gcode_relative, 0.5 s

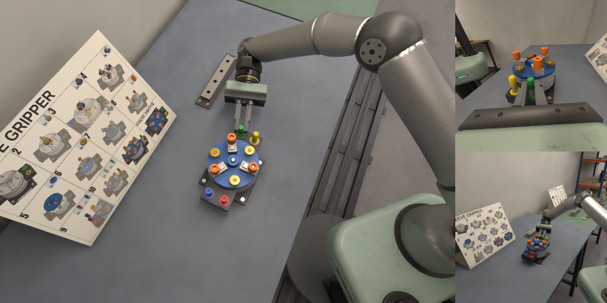R 451 316 84, -87 45 -22, 46 89 0, 14. Base. Camera 155 464 686, 37 -14 -92, -34 -94 1

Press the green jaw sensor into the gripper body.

G91 G1 X0.0 Y0.0 Z-0.1 A0.4 B0.1 C0.0 S28.5
